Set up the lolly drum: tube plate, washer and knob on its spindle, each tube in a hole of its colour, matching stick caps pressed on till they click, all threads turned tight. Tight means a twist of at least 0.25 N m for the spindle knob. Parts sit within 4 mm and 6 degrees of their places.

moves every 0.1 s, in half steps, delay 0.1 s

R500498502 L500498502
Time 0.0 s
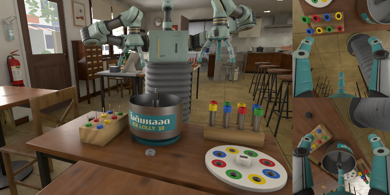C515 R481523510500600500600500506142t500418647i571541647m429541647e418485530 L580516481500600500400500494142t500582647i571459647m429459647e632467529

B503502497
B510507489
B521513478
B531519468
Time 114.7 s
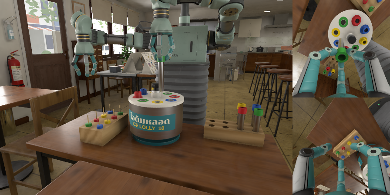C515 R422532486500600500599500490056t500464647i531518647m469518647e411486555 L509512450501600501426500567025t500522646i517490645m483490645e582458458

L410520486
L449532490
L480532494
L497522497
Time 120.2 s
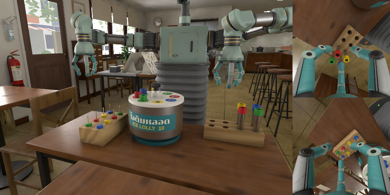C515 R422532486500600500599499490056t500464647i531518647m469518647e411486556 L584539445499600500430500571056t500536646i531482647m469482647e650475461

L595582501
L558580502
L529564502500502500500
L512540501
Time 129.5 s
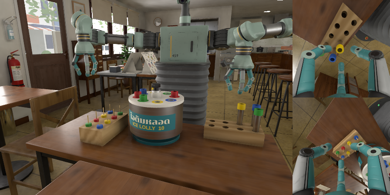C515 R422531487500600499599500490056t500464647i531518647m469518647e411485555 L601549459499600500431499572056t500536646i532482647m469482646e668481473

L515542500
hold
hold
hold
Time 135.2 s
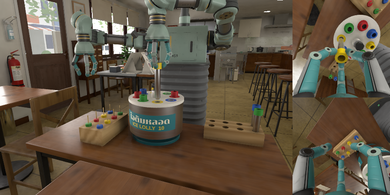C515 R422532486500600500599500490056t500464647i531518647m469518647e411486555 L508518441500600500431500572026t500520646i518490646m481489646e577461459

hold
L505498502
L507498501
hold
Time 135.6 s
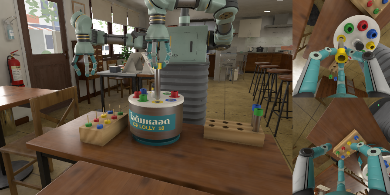C515 R422532486500600500599500490056t500464647i531518647m469518647e411486555 L508518441500600500431500572026t500520646i518490646m481489646e577461459

L505496502
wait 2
L502512505
L502526505
L502542505
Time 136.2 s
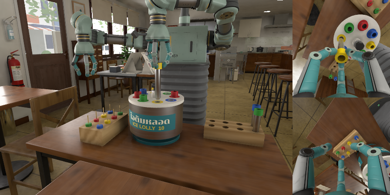C515 R422532486500600500599500490056t500464647i531518647m469518647e411486555 L508519441500600500431500572026t500520646i518490646m481489646e577461459

L503552503
L503572501
L504590500i483513491
L504604498
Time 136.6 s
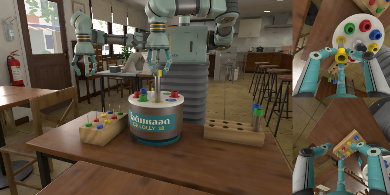C515 R422532486500600500599500490056t500464647i531518647m469518647e411486555 L508527442500600500431500572026t500520646i518490646m481489646e577466457

L504608500
L504596500
L503580503
L503556503
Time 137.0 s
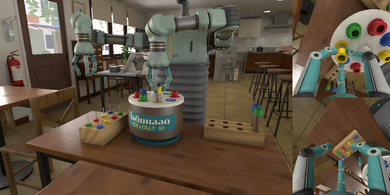C515 R422532486500600500599500490056t500464647i531518647m469518647e411486555 L508545441500600500431500572026t500520646i518490646m481489646e577477454

L503538503
hold
hold
hold
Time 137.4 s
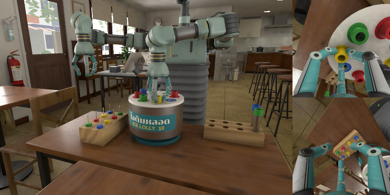C515 R422532486500600500599500490056t500464647i531518647m469518647e411486555 L508553441500600500431500572026t500520646i518490646m481489646e577482453

L503498501t500488495i487509493m512509494
L503496501t500496498i495503498m504503498
L503492501t500501500i501500500m499500500
L503486501t500502500i502499500m498499500
L505468502t500503500i503499500m498498500
L514450502t500504500i503498500m497498500
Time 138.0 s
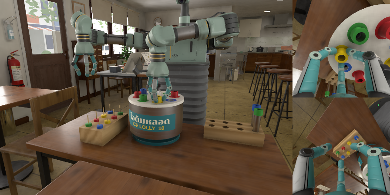C515 R422532486500600500599500490056t500464647i531518647m469518647e411486555 L508552441500600500431500572030t500522647i520489647m479488646e577482453

L547444503t500512500i511493500m490494500
L586452500t500512500e582474482
L627464499
L653474498
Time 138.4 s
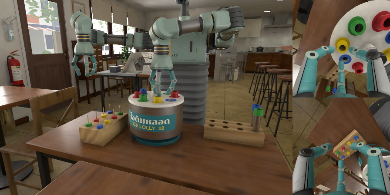C515 R422532487501600500599499490056t500464647i531518647m469518647e411485555 L514545441500600500431500572048t500533647i528485647m472484646e584477452

L668484498
L673488498i501499500
L675492499
L675494499
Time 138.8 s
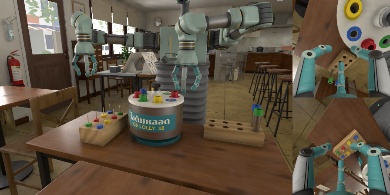C515 R422532486500600500599500490056t500464647i531518647m469518647e411485555 L540542440499600500431500572056t500536646i531482647m469482646e610474450

L675498499
L675500499
L675504499
L675508499
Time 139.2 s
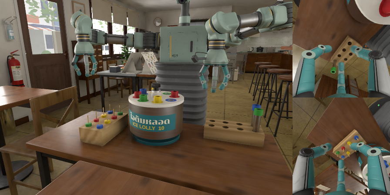C515 R422532486500600500599499490056t500464647i531518647m469518647e411485556 L568541440499600500431500572057t500536646i532482647m469482646e637473455

L674516500
L669526500
L652542501
L628556501
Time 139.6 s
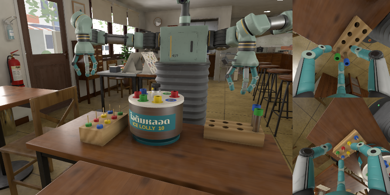C515 R422532486500600500599499490056t500464647i531518647m469518647e411485556 L596544439499600500431500572057t500536646i532482647m469482646e661476468

L586562500
L547558501
L518540501
hold
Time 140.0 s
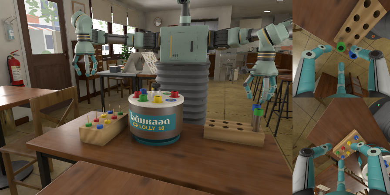C515 R422531486500600500599500490056t500464647i531518647m469518647e411485555 L613553439499600500431499572057t500536646i532482647m469482646e672482477

hold
hold
hold
hold
L499498503
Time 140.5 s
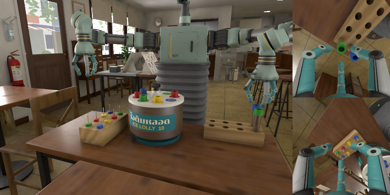C515 R422532486500600500599500490056t500464647i531518647m469518647e411485555 L614556439500600500431500572057t500536646i532482647m469482646e672483477

L496498502
hold
hold
hold
hold
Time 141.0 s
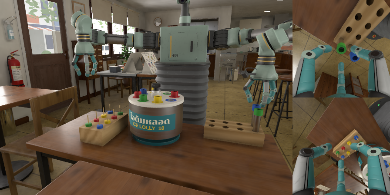C515 R422532486500600500599500490056t500464647i531518647m469518647e411485555 L613556439500600500431500572057t500536646i532482647m469482646e672483476

L501520502t500495500i495503500m504502500
L499542503
L499556503m504502500
L501554502t500499500i498501499m501501500
L501536502t500495499i493504498m506504499
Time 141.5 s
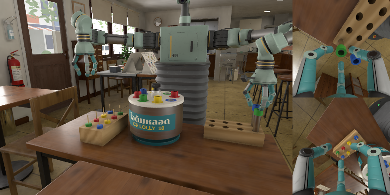C515 R422532486500600500599500490056t500464647i531518647m469518647e411485555 L613562439500600500431500572048t500532646i528484647m472484646e671486476

Lt500498500i498501500m502501500
L501504502t500495499i494503499m506503499
Lt500501501i502499501m499499501
hold
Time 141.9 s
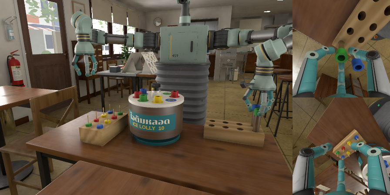C515 R422532486500600500599500490056t500464647i531518647m469518647e411485555 L613566439500600500431500572038t500528646i523487646m476486646e671488475

hold
Lt500492500i496502500m504502500
Lt500489500i491505500m509505500
Lt500496498i494503498m506504498
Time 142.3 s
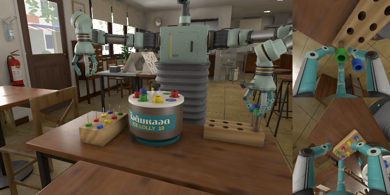C515 R422532486500600500599500490056t500464647i531518647m469518647e411485555 L613566439500600500431500572037t500526647i523487647m476486647e671488475

Lt500497500i498501500m502502500
Lt500495498i496502498m505503498
Lt500488497i489506496m511506496
Lt500484493i482511491m518510490
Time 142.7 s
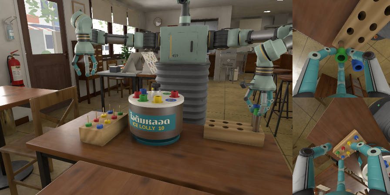C515 R422532486500600500599500490056t500464647i531518647m469518647e411485555 L613566439500600500431500572028t500521646i519488646m480488647e671488475

Lt500484493i482512490m519512490
L501484502
L501462502
L501428502m517511491
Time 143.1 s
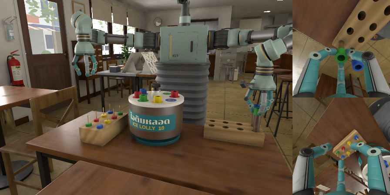C515 R422532486500600500599500490056t500464647i531518647m469518647e411485555 L613566439500600500431500572026t500520646i518489646m482489646e671488475

L498394501
L494366505
L484348509
L468344517
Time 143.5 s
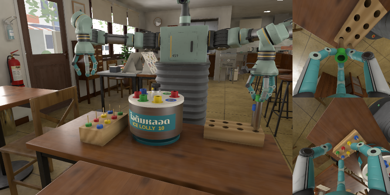C515 R422532486500600500599500490056t500464647i531518647m469518647e411485555 L613549439500600500431500572026t500520646i518489646m482489646e672482477

L445348525
L422362536e445418475
L400380546
L382404554m517512491
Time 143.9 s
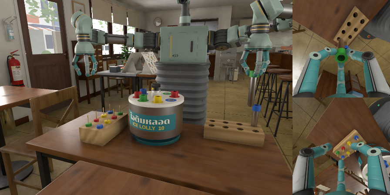C515 R422532486500600500599500490056t500464647i531518647m469518647e411485555 L603525443500600500431500572026t500520646i518489646m482489646e668470476

L367426561
L358448565
L354466566
L351480568
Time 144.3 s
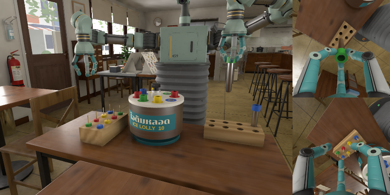C515 R422532486500600500599500490056t500464647i531518647m469518647e411486555 L581513452500600500431501572026t500520646i518489646m482489646e653459468

L351490568
L349496569
L349500569i484512491m516513491
L351502568
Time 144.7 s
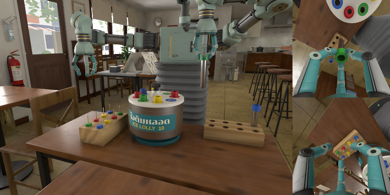C515 R422532486500600500599500490056t500464647i531518647m469518647e411486555 L556511463501600500431501572026t500520646i518489646m482489646e629455460

L353504567
L362508563
L379510557
L410518543
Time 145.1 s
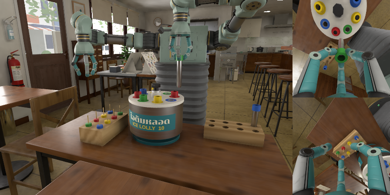C515 R422532486500600500599500490056t500464647i531518647m469518647e411486555 L532513473501600500431500572026t500520646i518489646m482489646e603453457

L448530526
L479532512
L495522504
hold
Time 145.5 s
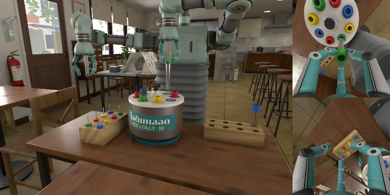C515 R422532486500600500599500490056t500464647i531518647m469518647e411486555 L522517478500600500431500572026t500520646i518489646m482489646e590456457

hold
hold
L503498503
L503500503
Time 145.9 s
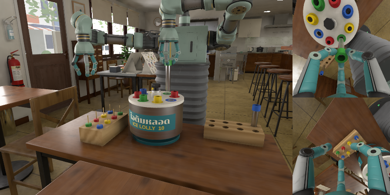C515 R422532486500600500599500490056t500464647i531518647m469518647e411486555 L522518478500600500431500572026t500520646i518489646m482489646e590457457

L503512503
L501526502
L499542503i485513491
L500552504
